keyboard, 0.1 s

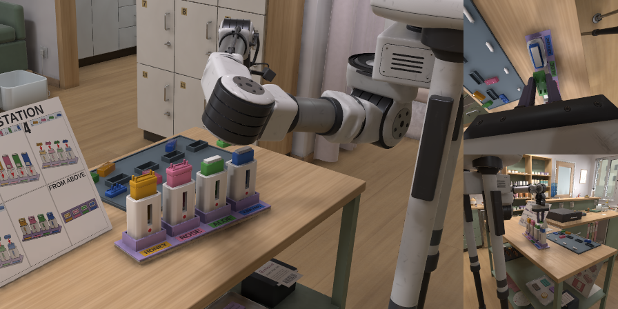R 23 516 1306, 0 100 1, 68 0 -74, 21. Base. Camera 702, 2 39 92, 100 -5 0

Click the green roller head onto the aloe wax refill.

> a6 f2 s5 x21
